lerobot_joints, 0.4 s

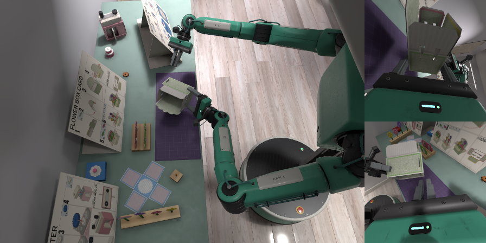R joints 60 28 -40 55 -79 76 -68, 793 -193 971, 17 83 -54, 98 -21 -1, 8. L joints 71 24 -103 97 -29 -45 -4, 688 -54 919, 83 -54 -13, -11 -39 91, 81. Torso joints 639. Base. Camera 535 608 1989, 13 -44 -89, -97 -23 -2
{"right_j1.pos": 60.3, "right_j2.pos": 27.7, "right_j3.pos": -39.8, "right_j4.pos": 55.4, "right_j5.pos": -79.1, "right_j6.pos": 76.1, "right_j7.pos": -67.8, "right_grip.pos": 8, "left_j1.pos": 70.7, "left_j2.pos": 24.4, "left_j3.pos": -103.5, "left_j4.pos": 96.7, "left_j5.pos": -29.1, "left_j6.pos": -44.9, "left_j7.pos": -4.4, "left_grip.pos": 73, "t1.pos": 639.3, "forward.pos": 0.0, "left.pos": 0.0, "turn_left.pos": 0.0}

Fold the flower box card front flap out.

{"right_j1.pos": 67.6, "right_j2.pos": 27.9, "right_j3.pos": -47.9, "right_j4.pos": 63.2, "right_j5.pos": -87.9, "right_j6.pos": 80.0, "right_j7.pos": -53.1, "right_grip.pos": 0, "left_j1.pos": 76.1, "left_j2.pos": 30.0, "left_j3.pos": -111.3, "left_j4.pos": 101.0, "left_j5.pos": -30.6, "left_j6.pos": -43.0, "left_j7.pos": -14.2, "left_grip.pos": 69, "t1.pos": 639.8, "forward.pos": 0.1, "left.pos": 0.3, "turn_left.pos": 0.0}
